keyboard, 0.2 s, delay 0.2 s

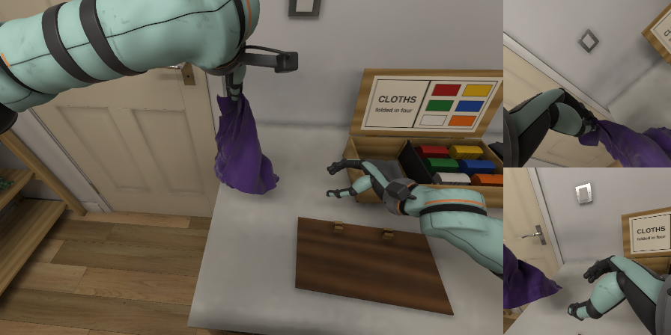R 166 386 321, -79 57 24, 25 -6 97, 50, tips 12 8 104, 17 70 105, 4 71 105. L -30 207 370, -1 98 21, 2 21 -98, 0, tips 11 -34 105, 18 -39 104, 3 -40 106. Base. Head 5 38. Camera 564, -1 73 68, 100 1 0

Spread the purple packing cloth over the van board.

R> a8 r3 s3 i2 e5 j3 L> d4 f1 w2 q6
